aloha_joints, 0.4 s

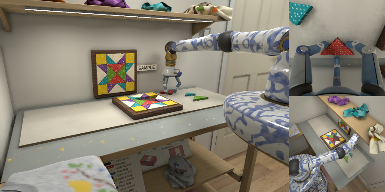R joints 21 88 75 45 -79 81 -37, 696 7 30, 0 0 -100, 50 87 0, 53, tips 0 -35 146, 30 17 147, -30 18 147. Torso joints 544. Base. Camera -238 679 339, 84 -45 -29, -47 -88 2
[0.361, 1.542, 1.317, 0.788, -1.374, 1.413, -0.641, 0.38, 0.000, -0.035, 0.146, 0.030, 0.017, 0.147, -0.030, 0.018, 0.147, 0.544, 0.000, 0.000, 0.000]

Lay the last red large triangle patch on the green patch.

[0.363, 1.545, 1.314, 0.792, -1.375, 1.407, -0.638, 0.33, 0.000, -0.030, 0.146, 0.026, 0.015, 0.147, -0.025, 0.014, 0.147, 0.544, 0.000, 0.000, 0.000]
